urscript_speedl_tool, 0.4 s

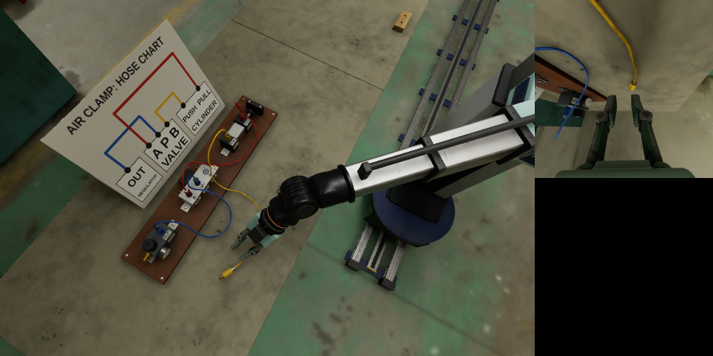R -34 721 86, -54 75 -38, 65 10 -75, 24. Base. Camera 793, 4 93 36, 100 -4 0

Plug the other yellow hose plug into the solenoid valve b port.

speedl(in_tool([-0.007, 0.030, 0.045, 0.00, -0.09, 0.19]), a=5)
rq_move(192)
set_base([0.000, 0.000, 0.000])
